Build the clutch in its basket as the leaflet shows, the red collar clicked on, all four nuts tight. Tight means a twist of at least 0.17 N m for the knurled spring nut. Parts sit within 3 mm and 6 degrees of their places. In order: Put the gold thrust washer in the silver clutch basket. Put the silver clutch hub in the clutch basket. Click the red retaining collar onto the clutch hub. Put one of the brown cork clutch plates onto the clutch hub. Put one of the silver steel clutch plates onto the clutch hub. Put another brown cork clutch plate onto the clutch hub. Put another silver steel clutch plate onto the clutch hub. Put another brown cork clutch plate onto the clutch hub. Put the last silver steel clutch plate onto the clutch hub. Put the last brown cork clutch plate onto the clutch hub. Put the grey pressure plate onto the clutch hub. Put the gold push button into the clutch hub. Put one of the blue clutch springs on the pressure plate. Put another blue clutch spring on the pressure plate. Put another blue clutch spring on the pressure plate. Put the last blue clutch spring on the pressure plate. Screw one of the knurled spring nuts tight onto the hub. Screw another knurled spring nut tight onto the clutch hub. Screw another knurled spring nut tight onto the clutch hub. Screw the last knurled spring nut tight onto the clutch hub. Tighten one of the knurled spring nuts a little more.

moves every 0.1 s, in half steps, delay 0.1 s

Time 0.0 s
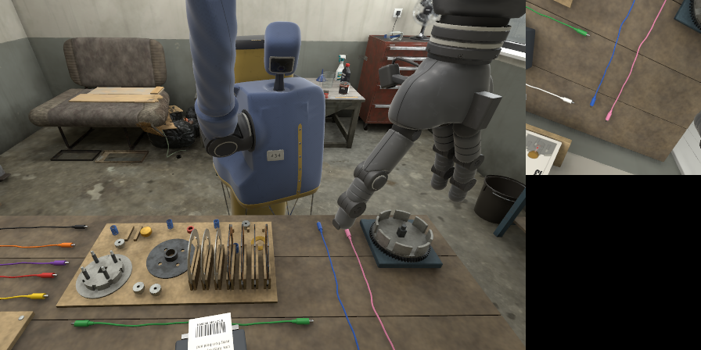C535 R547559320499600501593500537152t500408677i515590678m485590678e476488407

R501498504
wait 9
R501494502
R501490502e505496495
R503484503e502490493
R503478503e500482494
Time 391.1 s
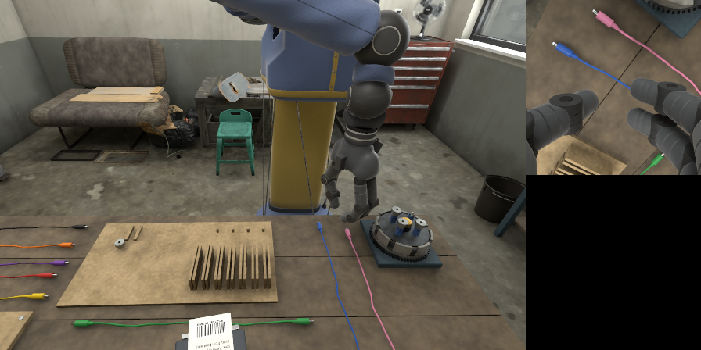C535 R546608372499600499555500417027t500475676i515524678m485524679e455482407

R393502502501492502500e416502535
R393504502501492502500e413500540
R393504502500492500500e416500543
R393504504501492502500e421502544
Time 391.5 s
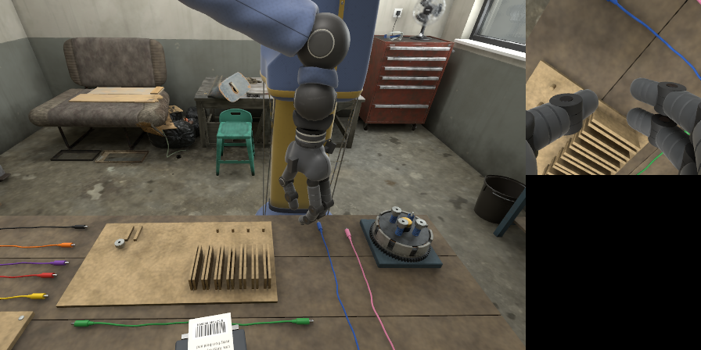C535 R521610372500600499560500420027t500475676i515524678m485524679e434481416

R395504501501492502500e423504545
R393506502501492502500e426508547
R393506502501492502500e430508548
R393508502501492502500e431506552
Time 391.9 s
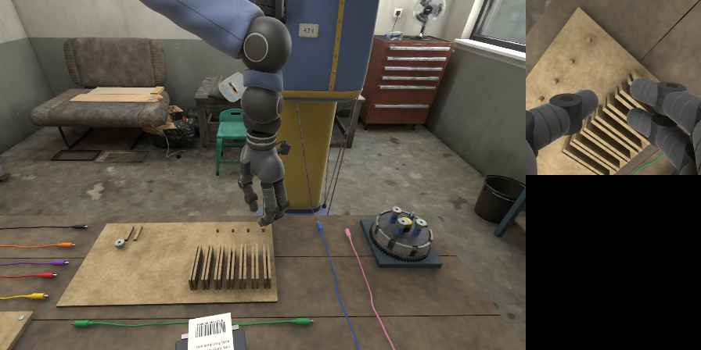C535 R497611372500600500565500424027t500475676i515524678m485524679e417482426

R395508501500492500500e439510550
R393508502501492502500e439510551
R393508502499492502500e445510550
R395508501499492502500e449510549
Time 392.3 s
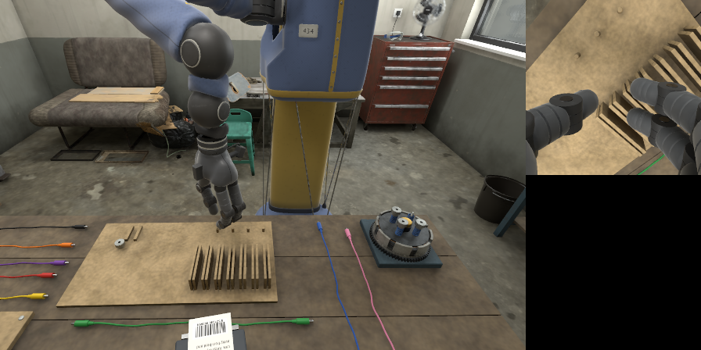C535 R473614372500600500570500429027t500475676i515524678m485524679e402483438

R395508501501492502500e451512548
R395510503501492502500e455514547
R393512502500494500500e459514546
R393512502500494500500e459524546
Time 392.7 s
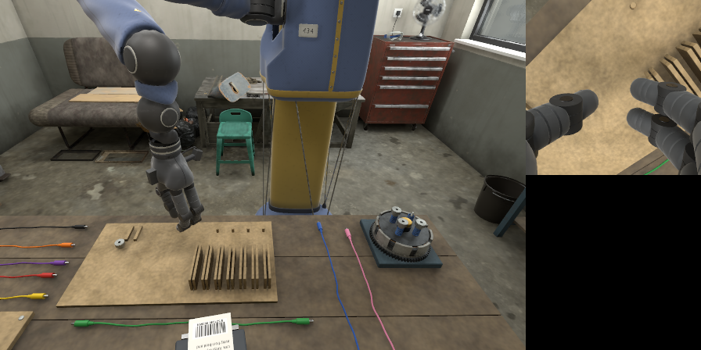C535 R449617372500600500574500433027t500475676i515524678m485524679e390485450

R393512504499494502500e457542547
R395514503499494502500
R395516503501494502500
R407518502501496502500
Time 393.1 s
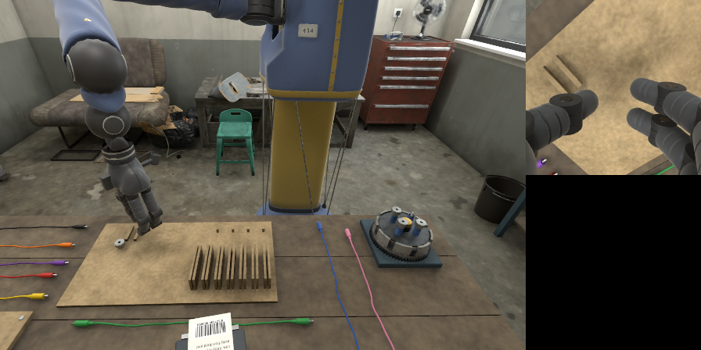C535 R424621371500600500578500437027t500475676i515524678m485524679e381491461

R419518501499496502500
R444520500e492510510
R469522502e498516501
R490516503e498524499
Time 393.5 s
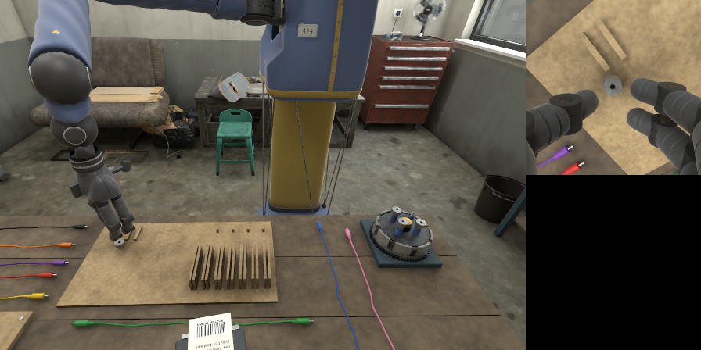C535 R409626371500600500579500439027t500475676i515524678m485524679e377494466

hold
hold
hold
hold
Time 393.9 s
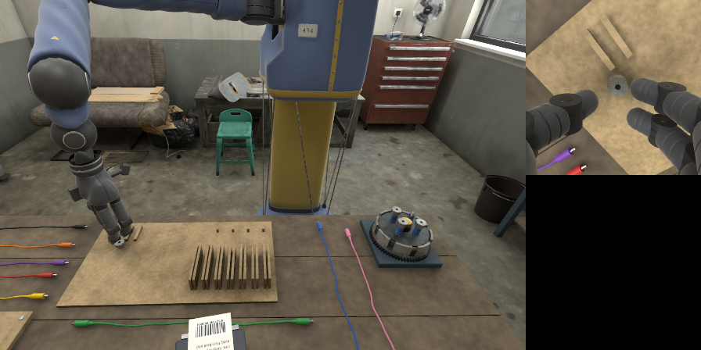C535 R408628371499600500579500439027t500475676i515524678m485524679e376496466

hold
R502496501
R502494501
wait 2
R505514503
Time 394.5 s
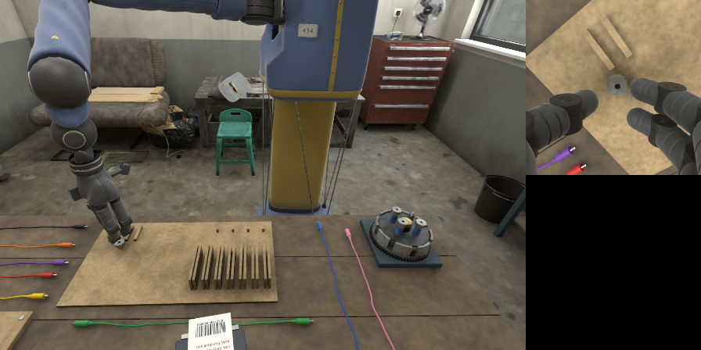C535 R408627371499600499579500439027t500475676i515524678m485524679e376496466

R507530502501500498500
R505532503
R502524501
R503520503
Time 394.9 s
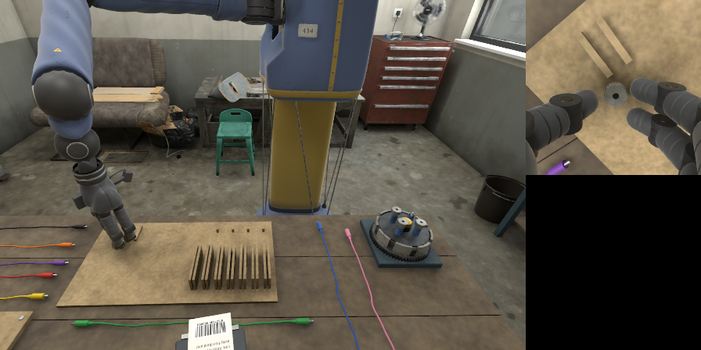C535 R409634371500600500579500439027t500475676i515524678m485524679e377499465

R503516503
R502508501
hold
hold
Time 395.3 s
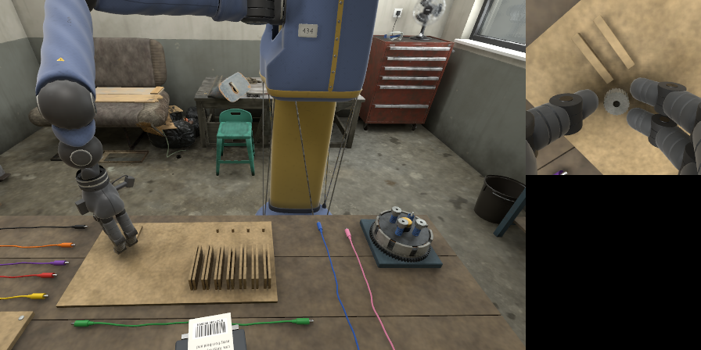C535 R409637371500600500579500439027t500475676i515524678m485524679e377501464

hold
R501498502t500505500i500496500m500494499
hold
R503498503
R503498503t500505500i500496500m500495500
Ri500496500m500496500
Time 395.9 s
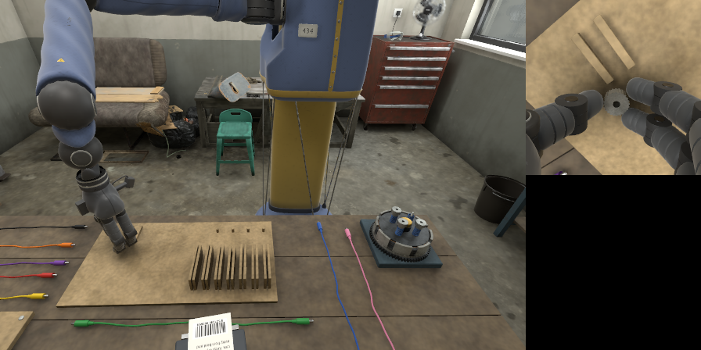C535 R409637372500600500579500439018t500479676i515521678m485519678e377501464

Rt500501500i500496500m500501500
Rt500499500i500496500
R502492501t500501500i500501500m500499500
R504482501t500505499i500499500m500496500
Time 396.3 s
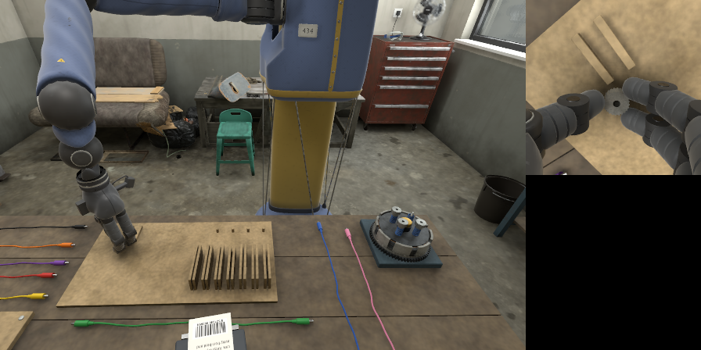C535 R409637372500600500579500439015t500480677i515517678m485519678e377501464

R509472502500498500500t500506498i500498499m500495499e505488495
R530468504500488500500t500504499m500496499
R557466503500476500500m500496498
R582466505501460502500t500504498i500497499m500495498
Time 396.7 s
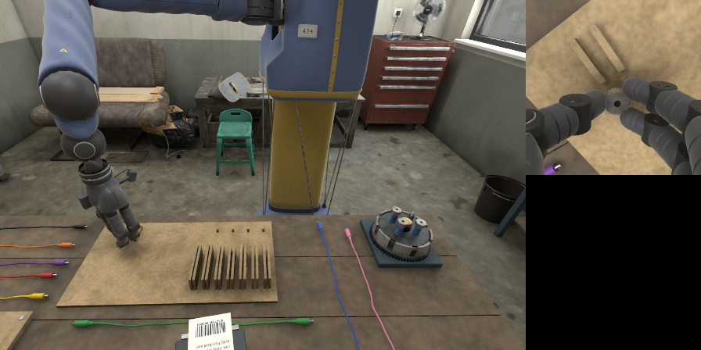C535 R413632372500600500583500444013t500482677i515517678m485517678e377498464

R599466505501446502500t500505498e524478467
R605470507500438500500e528474464
R607474507500432500500t500506498i500497499m500495498e531474461
R605474507500426500500i500496499m500494498e538476455
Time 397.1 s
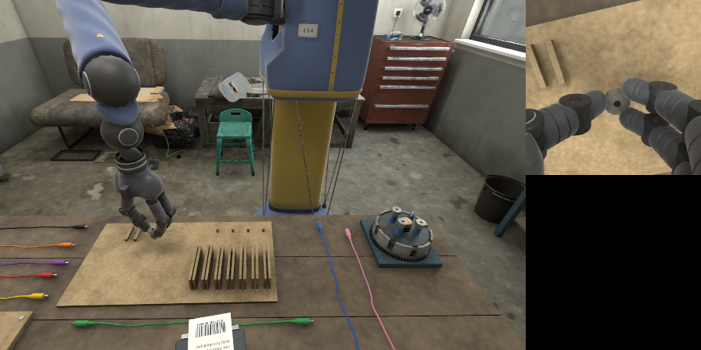C535 R434626373500600500599500484012t500483676i515517678m485517678e382493458

R607476507502422499500t500507498e540476454
R607478507502420499500i500495499m500493498e545478451
R608478508500416500500e540502454
R610478508500412500500e536506457
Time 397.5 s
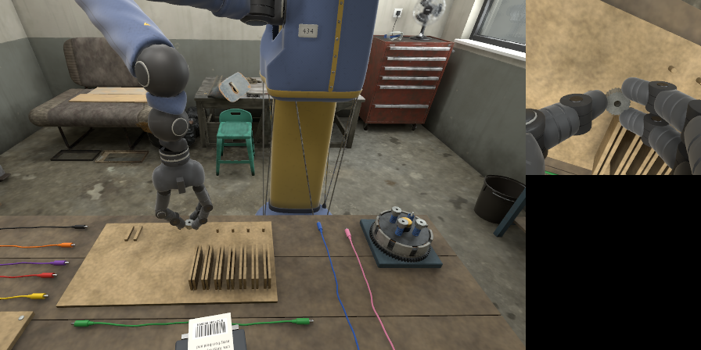C535 R458621375499600500590500543011t500483677i515516678m485517678e391487448

R608480508500410500500e547490452
R605480507500410500500e557478450
R607480507502408499500e563476448
R603480508502410499500e562476452
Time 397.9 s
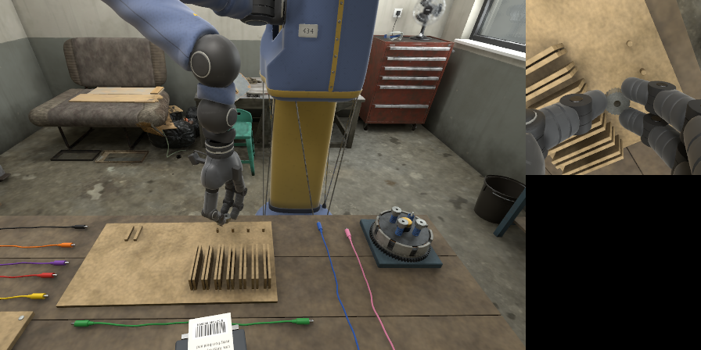C535 R481618376500600500541500591011t500483677i515516678m485517678e403484437

R601482506500410500500e566474453
R601484506500410500500e569476455
R602484508500410500500e570474459
R602484508500408500500e574476460
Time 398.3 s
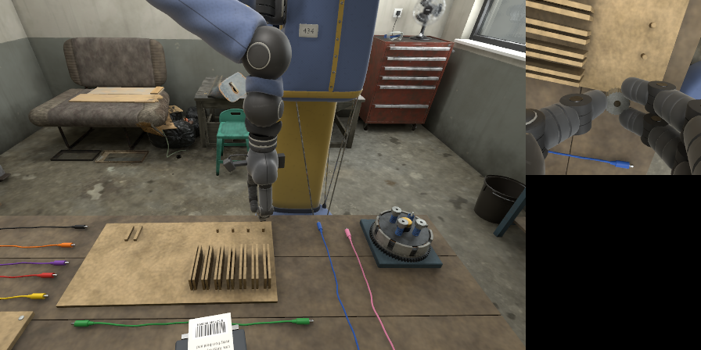C535 R504615377499600500473500596011t500483677i515516678m485517678e419477426

R603482508500408500500e578476460
R602484508500410500500e581476464
R603486508500410500500e586474467
R605486507500410500500e591478467
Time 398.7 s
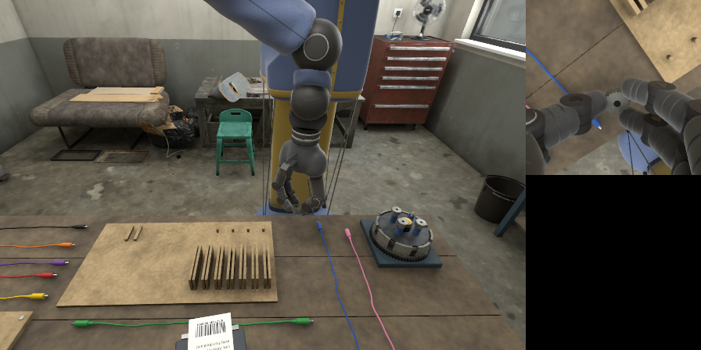C535 R526612379499600500416499555011t500483677i515516678m485517678e438471417

R605484507500410500500e594474473
R608484508499410498500e595476477
R610486508499412498500e598480480
R610488508500416500500e601480483
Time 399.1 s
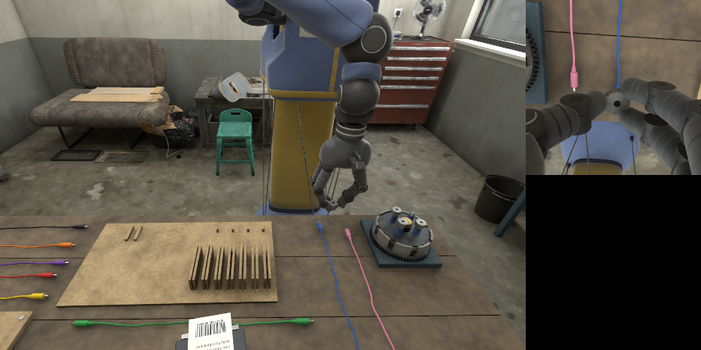C535 R549609380500600500401500489011t500483677i515516678m485517678e460464411

R610488508500418500500e604482487
R610488508499422498500e601484492
R608490508500426500500
R608492508500432500500
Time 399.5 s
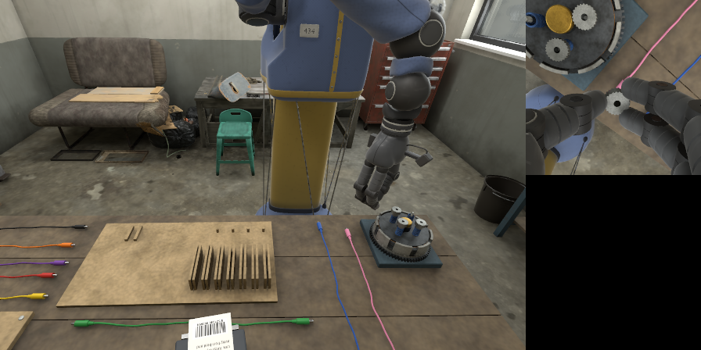C535 R573607382500600500426500433011t500483677i515516678m485517678e484459409

R608494508499438498500
R595498508498448499500
R576504507498462499500
R549514506499478498500
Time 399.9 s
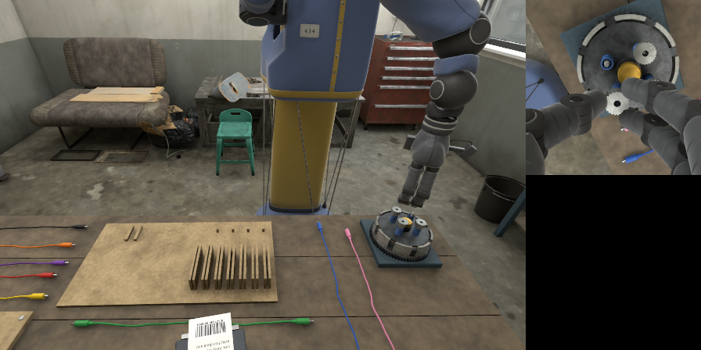C535 R595607383499600500461500408011t500483677i515516678m485517678e506457409

R524520504
R507512502
R501502502500500500500
R501498502
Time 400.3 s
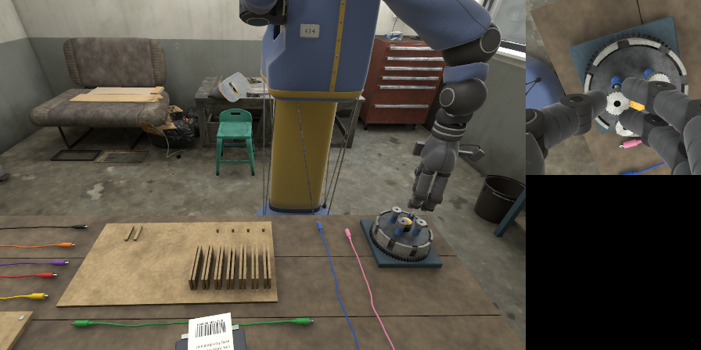C535 R600610384500600500467500406011t500483677i515516678m485517678e513459409

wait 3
R501498502
hold
R501498502
hold
hold
R502502501496500501500
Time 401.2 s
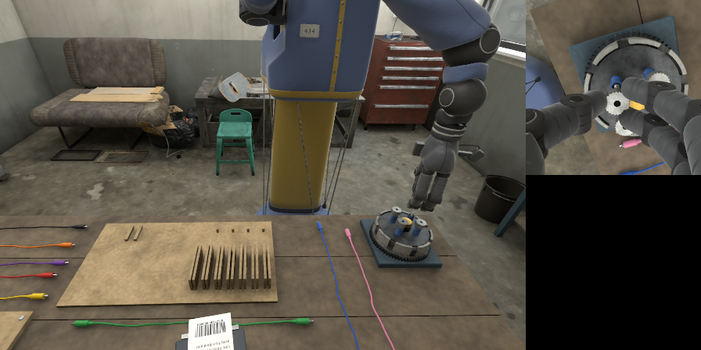C535 R600611384500600500467500405011t500483677i515516678m485517678e513459409

R503506503493500504500
R503508503489500507500
R503510503489500507500
R501510504493500504500
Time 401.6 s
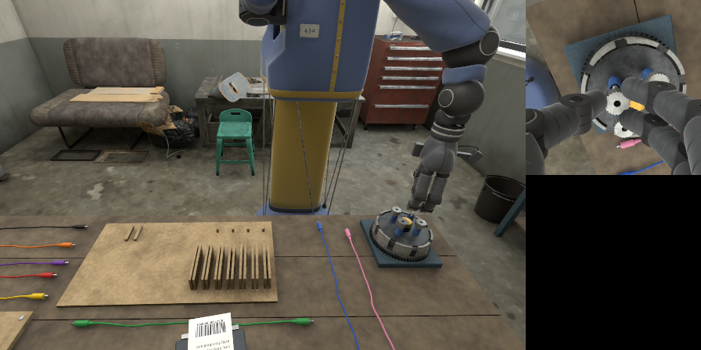C535 R600612384497600496467495406011t500483677i515516678m485517678e517459410

R501510504
R501508502
R500508500
R501508502
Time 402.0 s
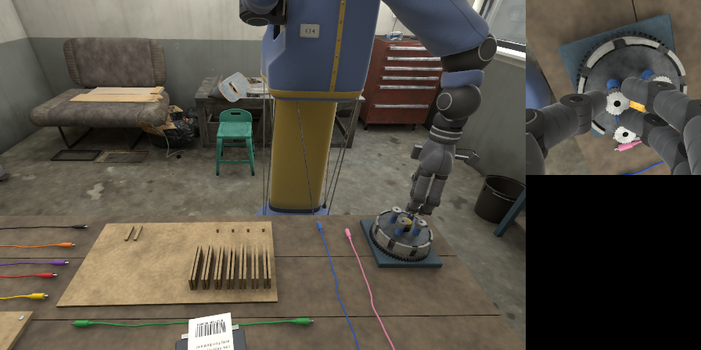C535 R600615384496600493468492406011t500483677i515516678m485517678e519460410

R501506504
hold
R501500502
hold
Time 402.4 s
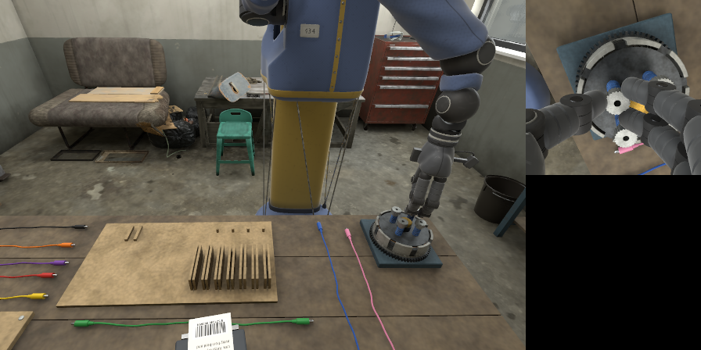C535 R600616384496600493468492406011t500483677i515516678m485516678e519461409

hold
R502498501500524500500
R502498501500552500500
R502498499500576500500e496534486
R502498499500594500500
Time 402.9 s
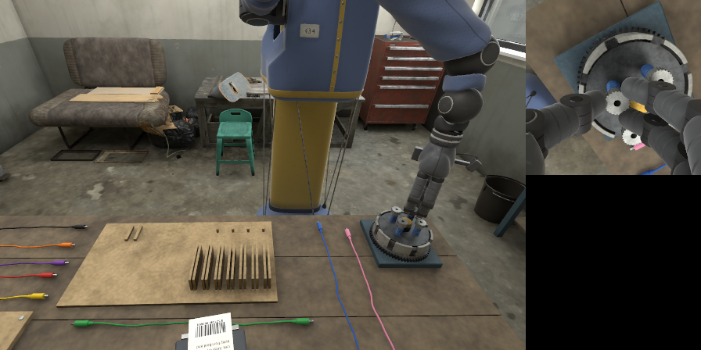C535 R600616384494600494444492418011t500483677i515516678m485516678e519464408

R502498499500602500500
R501498498500604500500
R499498498499606498500
R499498498499606498500
